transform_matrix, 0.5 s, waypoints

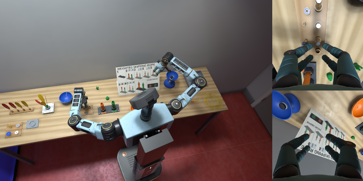R 492 -345 322, 24 10 -97, -39 92 -1, 42, tips 19 -29 131, 19 29 131, -19 29 131, -19 -29 131. L 544 348 83, 0 0 -100, 98 -21 0, 23, tips 19 20 131, 19 -20 131, -19 -20 131, -19 20 131. Base. Camera -336 275 1541, 49 -25 -84, -39 -92 4
right matrix: -0.888 -0.391 0.243 0.492 -0.378 0.920 0.098 -0.345 -0.261 -0.005 -0.965 0.322; gripper: 0.042; thumb: 0.019 -0.029 0.131; index: 0.019 0.029 0.131; middle: -0.019 0.029 0.131; ring: -0.019 -0.029 0.131
left matrix: 0.206 0.979 0.000 0.544 0.979 -0.206 0.000 0.348 0.000 0.000 -1.000 0.083; gripper: 0.023; thumb: 0.019 0.020 0.131; index: 0.019 -0.020 0.131; middle: -0.019 -0.020 0.131; ring: -0.019 0.020 0.131
base: 0.000 0.000 0.000

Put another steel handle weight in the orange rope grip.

right matrix: -0.888 -0.391 0.242 0.492 -0.379 0.920 0.097 -0.345 -0.260 -0.005 -0.966 0.322
left matrix: 0.207 0.978 0.001 0.546 0.978 -0.207 0.002 0.344 0.002 0.001 -1.000 0.055; thumb: 0.019 0.019 0.131; index: 0.019 -0.019 0.132
